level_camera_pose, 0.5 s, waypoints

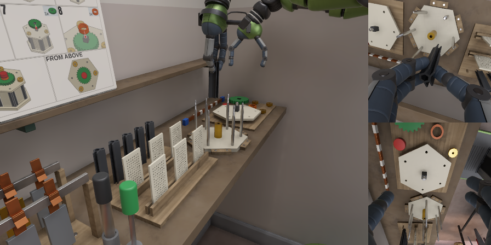R 232 149 982, -7 98 -20, 94 0 -33, 100, tips 0 -59 145, 12 58 147, -12 57 146. L 78 111 701, 2 97 23, -46 22 -86, 3, tips 0 11 146, 12 -9 147, -12 -9 147. Base. Camera 351, -1 36 93, 100 3 0
R558537495493598480594500467100t500500500i500500500m500500500 L519528425502597523454522414003t500500500i500500500m500500500 B500500500

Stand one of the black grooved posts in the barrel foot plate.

Rt500501500i500501500m500501500 L540529433521597510403522494000t500491497i500507497m500507497
